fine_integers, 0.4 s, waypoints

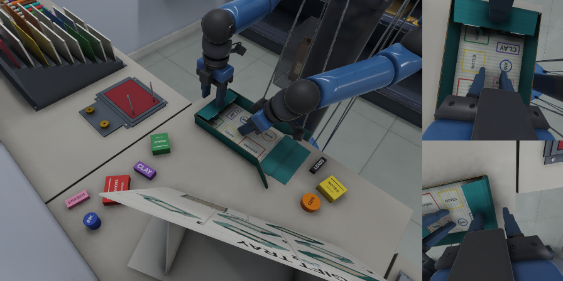R 356 -195 857, 0 -1 -100, -6 -100 1, 45. L 356 -64 819, -4 -50 -86, -100 9 -1, 34. Base. Camera 818 134 1384, -50 -35 -79, -62 79 4
35559,-19546,85659,31340,-983,39,4504,35614,-6373,81917,18278,-20040,5087,3378,0,0,0

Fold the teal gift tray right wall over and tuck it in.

35630,-19774,82177,30457,-943,-27,3158,35410,-6343,81280,18303,-20032,4943,3434,-30,11,2
